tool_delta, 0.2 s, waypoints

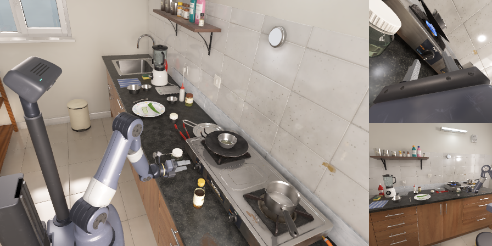R 73 850 948, 92 6 39, 20 -92 -34, 58. Base. Camera 931, 4 53 85, 100 -8 0

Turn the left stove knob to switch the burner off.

R484489549496503494500 B500500500
